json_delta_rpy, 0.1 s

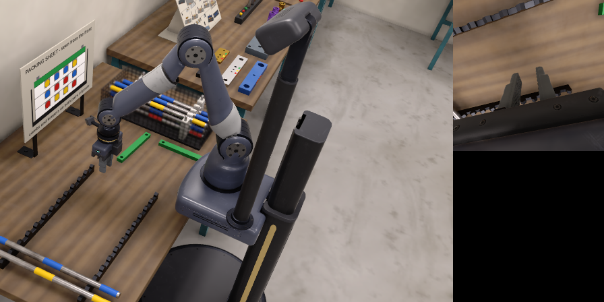R 413 185 961, 0 0 -100, 2 -100 0, 27. Base. Camera -186 1260 2137, 16 -75 -64, -91 -36 21

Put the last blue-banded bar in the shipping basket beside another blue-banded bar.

{"arm": {"position": {"x": -2.6, "y": 23.8, "z": 0.2}}}
